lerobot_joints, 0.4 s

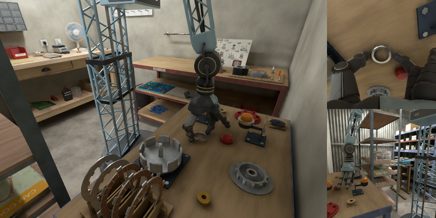R joints 47 80 11 89 -47 16 -50, 560 -395 845, 0 -1 -100, 64 77 0, 64, tips 0 -45 176, 30 125 157, 0 43 178, -30 124 157. Torso joints 873. Camera 599 -951 1238, -29 84 -46, 95 32 -1
{"j1.pos": 47.2, "j2.pos": 80.1, "j3.pos": 11.4, "j4.pos": 88.9, "j5.pos": -46.7, "j6.pos": 15.9, "j7.pos": -49.6, "grip.pos": 42, "thumb_x.pos": 0.0, "thumb_y.pos": -45.0, "thumb_z.pos": 175.7, "index_x.pos": 30.3, "index_y.pos": 124.9, "index_z.pos": 156.7, "middle_x.pos": 0.0, "middle_y.pos": 42.6, "middle_z.pos": 177.9, "ring_x.pos": -30.3, "ring_y.pos": 124.3, "ring_z.pos": 157.2, "t1.pos": 872.6}

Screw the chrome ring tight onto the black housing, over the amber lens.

{"j1.pos": 47.2, "j2.pos": 80.3, "j3.pos": 11.4, "j4.pos": 88.7, "j5.pos": -46.7, "j6.pos": 15.8, "j7.pos": -49.6, "grip.pos": 37, "thumb_x.pos": 0.0, "thumb_y.pos": -40.0, "thumb_z.pos": 175.7, "index_x.pos": 30.3, "index_y.pos": 125.0, "index_z.pos": 156.6, "middle_x.pos": 0.0, "middle_y.pos": 37.5, "middle_z.pos": 177.8, "ring_x.pos": -30.3, "ring_y.pos": 124.2, "ring_z.pos": 157.3, "t1.pos": 872.6}
